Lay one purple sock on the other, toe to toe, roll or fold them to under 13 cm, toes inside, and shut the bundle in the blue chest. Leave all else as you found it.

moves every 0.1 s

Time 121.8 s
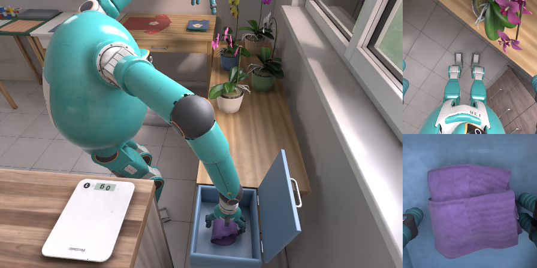C544 R518712344500600500600500490100t500441646i512558646m488558646e493584348 L501574510499600499548500412126t500575645i512426647m488426647e448546552

R500492499i500501500m500502500
R500483500
R501478500
R501477500
R501472501500499500500
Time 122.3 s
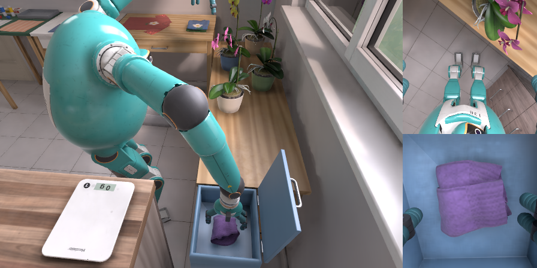C544 R518702345500600500600500490102t500440646i512559647m488559647e489577347 L501574510499600499548500412126t500575645i512426647m488426647e448546552

R501467504
R500462505
R501458506499500500500
R501457507
R501460507e476477497
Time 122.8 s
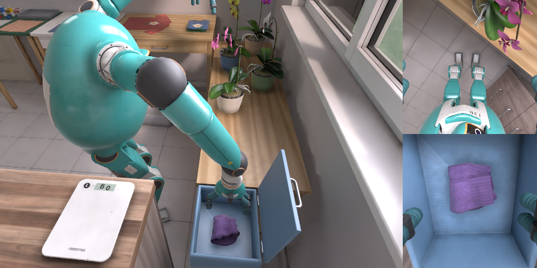C544 R518680348500600499600500491102t500440646i512559647m488559647e479561346 L501574510499600499548500412126t500575645i512426647m488426647e448546552

R500476504
R500492501
hold
hold
R508479496t500505500i500496500m500496500
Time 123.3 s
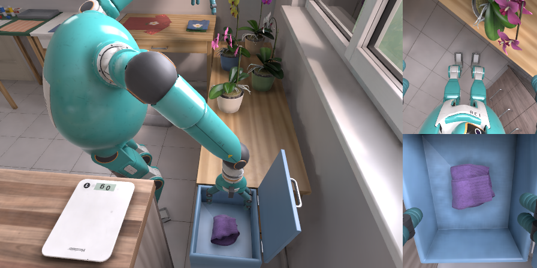C544 R518675349499600500600500490101t500440646i512559647m488559647e475558345 L501574510499600499548500412126t500575645i512426647m488426647e448547552

R516458491t500513500i500488500m500488500
R519448489t500512500i500488500m500488500
R519449490i500488500m500488500
R520450489500501500500t500504500i500488500m500488500
R520451489t500503500i500488500m500488500
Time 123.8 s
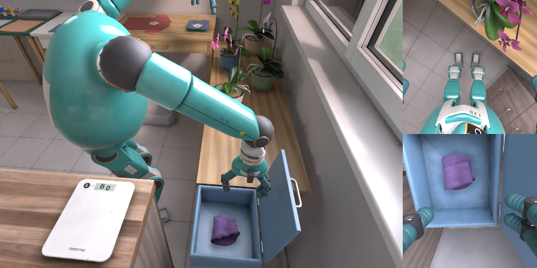C544 R528648343500600500599500489072t500453646i512542647m488542647e466551345 L501574510499600499548500412126t500575645i512426647m488426647e448546552

R522453489t500505500i500488500m500488500
R525457490t500507500i500488500m500488500
R532467492t500509500i500489500m500488500
R539477493t500511500i500495500m500495500
R544488494t500512500i500496500m500495500
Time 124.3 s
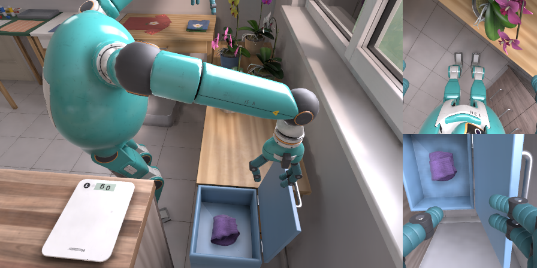C544 R545629338500600501599500489046t500465646i512528647m488528647e472554345 L501574510499600499548500412126t500575645i512426647m488426647e448547552

R546497495t500501500i500499500m500499500
R544503496t500507498i500491498m500491498
R540505496t500504500i500499500m500499500
R536507496t500509498i500495499m500495499
R532508497t500517495i500490497m500490497
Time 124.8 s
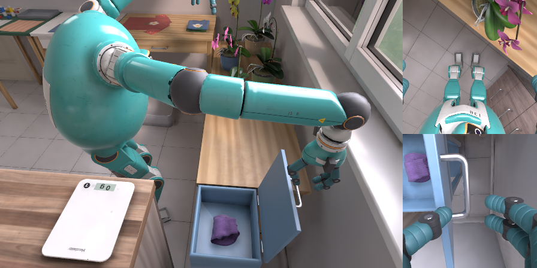C544 R567631336499600501599501489031t500474645i512523646m488522646e493570352 L501574510500600500548500412126t500575645i512426647m488426647e448546552

R519505499t500501501i500502501m500502501
R507502499t500496502
Rt500492503
hold
hold
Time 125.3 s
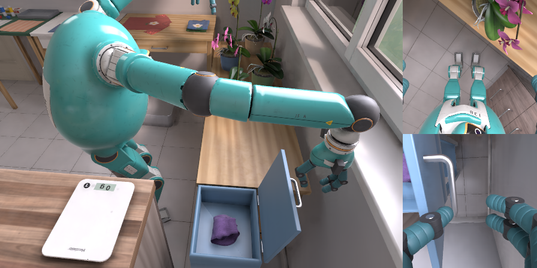C544 R570632335500600500599500489034t500474645i512525647m488525647e499575356 L501574510500600499548500412126t500575645i512426647m488426647e448546552

R500500500
R498505502
R496514505500501501500
R495521506500501502500
R495521504501500503500
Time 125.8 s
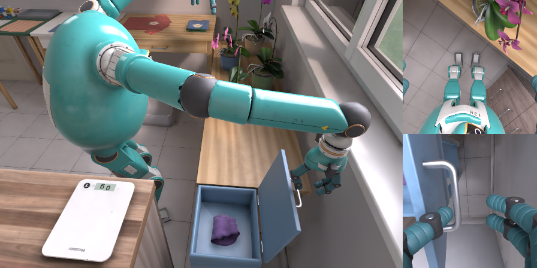C544 R568638337498600500599502488034t500474646i512525647m488525647e498575355 L501574510499600499548500412126t500575645i512426647m488426647e448547552

R491515502501500505500
R484508502501500506500
R478502502500500506500
R477500501500500507500
R478501501501500507500
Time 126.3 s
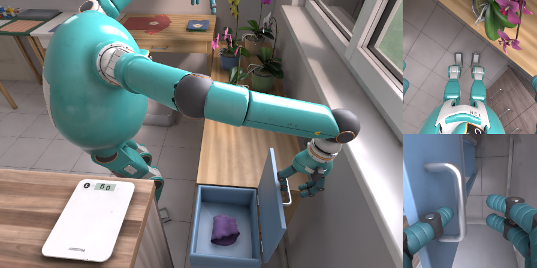C544 R559641338487599501598514488034t500474645i512525647m488525647e495574353 L501574510499600499548500412126t500575645i512426647m488426647e448546552

R479502502501500507500
R482505501501500506500
R488510501
R491513501500500502500
R492513501500500503500
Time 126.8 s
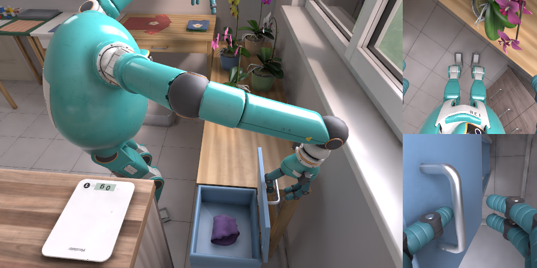C544 R551646339479598502597521489034t500474646i512525647m488525647e492572351 L501574510499600499548500412126t500575645i512426647m488426647e448547552

R492510501t500505500i500494500m500494500
R491505501
R489500501t500505500i500494500m500494500
R489499501t500499500i500494500m500494500
R490498501i500494500m500494500
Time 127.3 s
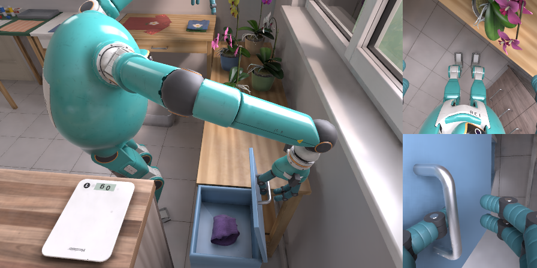C544 R545648340478597502597522489023t500477646i512518647m488518647e489569349 L501574510499600499548500412126t500575645i512426647m488426647e448546552

R491499501i500494500m500494500
R490499501i500494500m500494500
R490499501i500494500m500494500
R490499501i500494500m500494500
R490498501i500494500m500494500
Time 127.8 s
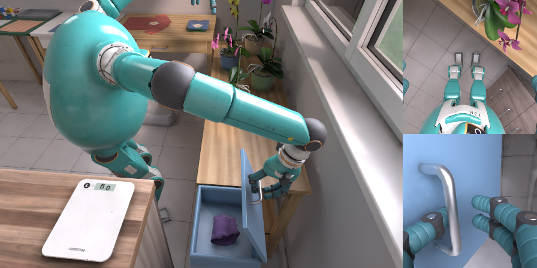C544 R540647340478597502597522489017t500475646i512509647m488509647e485565348 L501574510499600499548500412126t500575645i512426647m488426647e448547552

R488500501t500501500m500497500
R483502501500500498500t500509497i500494497m500494497
R477506502500500496500t500520493i500488493m500488493e478482495
R469509503500500493500t500529486i500481488m500480488
R464513504499500490500t500525487i500483489m500482489
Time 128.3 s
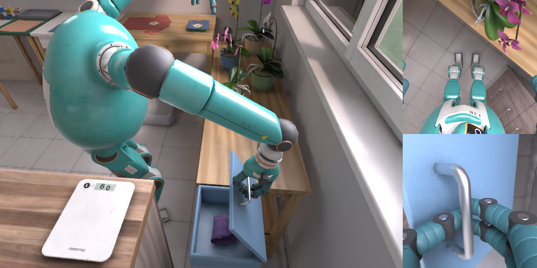C544 R528650342486599501598514489000t500492640i512497641m488497641e475556346 L501574510499600499548500412126t500575645i512426647m488426647e448546552

R462518503499500489500t500517491i500486493m500486493
R465520504500500490500t500510496i500492497m500492497
R467522504500500492500t500489505i500511505m500510505
R470525504t500491504i500510504m500509504
R472527503500501498500i500507504m500507504
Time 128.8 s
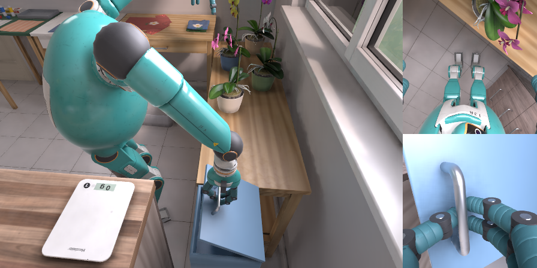C544 R510663344500600500599500489003t500484644i512504645m488503645e464547347 L501574510499600499548500412126t500575645i512426647m488426647e448546552

R476528503t500503499i500498500m500498500
R479529503t500518492i500486494m500487494
R483528502t500529485i500478488m500479488
R486525502t500526486i500481489m500481489
R489522501i500484490m500483490
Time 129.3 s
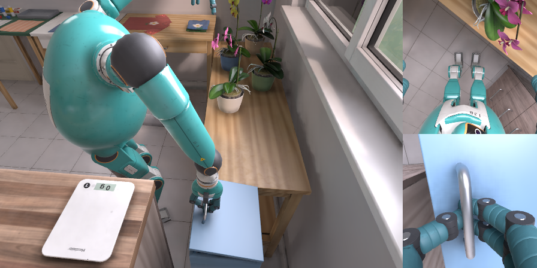C544 R500678345500600500599499489000t500493641i512497643m488497643e470551347 L501574510499600499548500412126t500575645i512426647m488426647e448546552

R492519501
R494516501t500500501i500500501m500500501
R495513501t500510495i500492496m500492496
R497509501t500521487i500484490m500483489
R499504500i500482489
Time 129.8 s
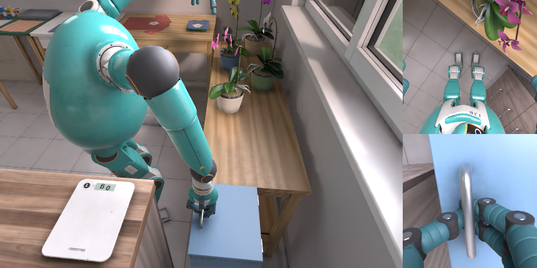C544 R498685345500600500599500489000t500494641i512497643m488497643e476556346 L501574510499600499548500412126t500575645i512426647m488426647e448546552

Rt500521487i500482489m500482489
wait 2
R500499500t500506498i500499498m500499498
R500498500t500493504i500510503m500510503
Rt500484504i500519503m500519503
R500497500t500476503i500522502m500525502
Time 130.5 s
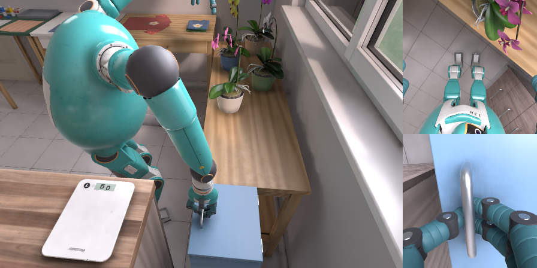C544 R498685345500600499599500489000t500490644i512504645m488504645e476556346 L501574510499600499548500412126t500575645i512426647m488426647e448546552

R500488500t500471501i500529501m500528501
R500478500t500476501i500526501m500526501
R502471500t500486500
R503467499t500496500i500510500m500510500e474481501
R506461499t500501500
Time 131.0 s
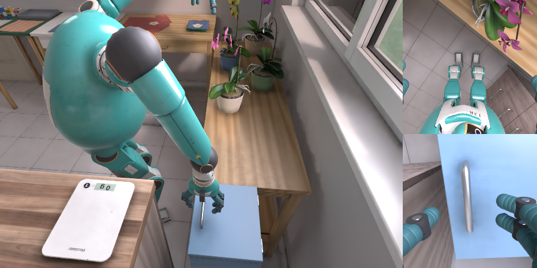C544 R498673345500600499599499488060t500459645i512536647m488537647e467548347 L501574510499600499548500412126t500575645i512426647m488426647e448546552

R509455499
R510451498
R509453499500499501500
R506471499
hold
